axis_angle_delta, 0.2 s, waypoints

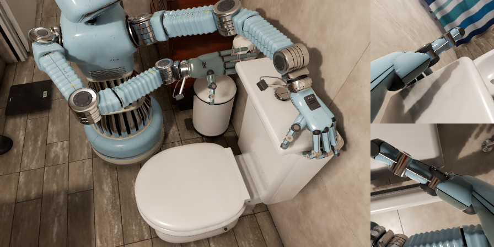R 472 436 482, 72 36 60, -26 93 -25, 108, tips 123 35 39, 29 205 86, 5 220 88, -20 206 87, -43 176 76. L 764 541 429, 4 0 -100, -97 -22 -4, 0, tips 112 -93 55, 27 -106 128, 7 -111 127, -10 -118 123, -30 -152 106. Camera 1095 115 1083, -59 14 -80, 23 97 1

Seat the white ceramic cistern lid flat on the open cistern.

right position: 0.1 2.6 0.6; rotation: 0.70 0.08 -0.71 2.5; thumb: 0.0 -0.1 0.0; index: -0.9 -0.4 0.6; middle: 0.6 -0.8 1.3; ring: 0.0 0.0 0.0
left position: -0.4 3.1 0.7; rotation: 0.54 -0.70 0.47 1.6; thumb: 0.0 0.0 0.0; index: -0.3 0.5 0.0; middle: 0.0 0.0 -0.1; ring: 0.0 0.8 -0.2; little: 0.2 -0.2 -0.2
